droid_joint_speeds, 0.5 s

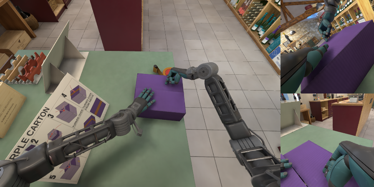R joints 9 35 9 101 61 -73 20, 551 -351 131, 1 58 -82, 99 -11 -7, 0, tips 21 44 80, 17 46 124, 6 44 75, -10 41 66. L joints 70 16 -101 96 19 -33 62, 485 -171 80, 20 -29 -94, -54 76 -35, 31, tips 55 -104 74, 27 -144 97, 4 -156 100, -18 -146 96. Torso joints 320. Base. Head -25 58. Camera 222 -29 710, 48 -22 -85, -42 -91 0

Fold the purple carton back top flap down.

[0.00, 0.00, 0.00, 0.00, 0.00, 0.00, 0.00, 1.00, 0.000, 0.000, 0.000, 0.000, 0.000, 0.000, 0.000, 0.000, 0.000, 0.000, 0.000, 0.000, -0.02, -0.10, -0.03, -0.32, -0.02, 0.25, -0.01, 0.70, 0.000, 0.000, 0.000, -0.001, 0.001, 0.000, 0.002, 0.004, 0.005, 0.002, 0.001, -0.001, -0.001, 0.000, 0.000, 0.000, 0.00, 0.00]
